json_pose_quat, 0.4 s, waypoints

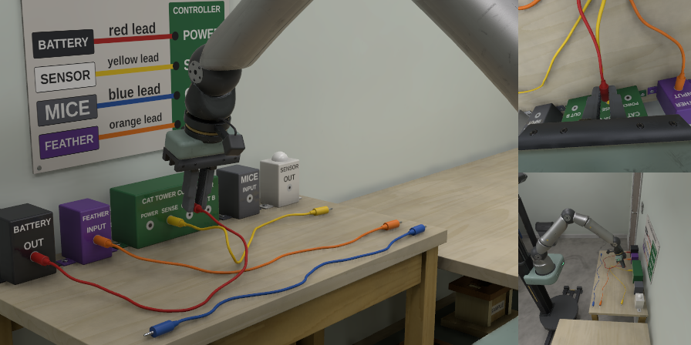R 681 31 81, 29 -5 -96, 18 98 0, 12. Base. Camera -251 847 419, 68 -70 -23, -72 -70 0
{"arm": {"position": [0.681, 0.031, 0.081], "rotation": [0.149, 0.090, 0.985, -0.014], "gripper": 0.012}, "base": [0.000, 0.000, 0.000]}

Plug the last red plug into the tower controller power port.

{"arm": {"position": [0.716, 0.066, 0.045], "rotation": [0.149, -0.001, 0.989, 0.000], "gripper": 0.000}}
